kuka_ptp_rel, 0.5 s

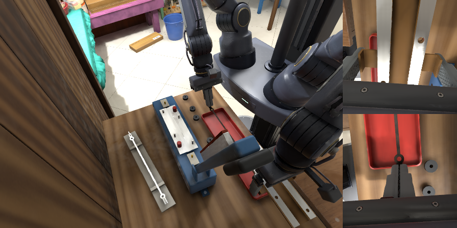R joints -5 37 26 129 -47 19 -12, 320 12 67, 5 39 -92, 99 -13 0, 1. L joints 26 14 5 110 -26 52 -104, 378 373 124, 0 0 -100, 99 -13 0, 103. Torso joints 514. Base. Camera 658 457 666, -24 -60 -76, -88 47 -10

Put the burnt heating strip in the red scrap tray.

R: PTP_REL {A1 -9.61, A2 4.11, A3 -5.50, A4 -2.12, A5 -3.41, A6 -3.32, A7 8.17}
R: GRIP(0.4)
L: PTP_REL {A1 -0.02, A2 -0.12, A3 0.04, A4 -0.05, A5 0.06, A6 0.18, A7 -0.04}
L: GRIP(93.4)
SET_torso({t1 -1.0})
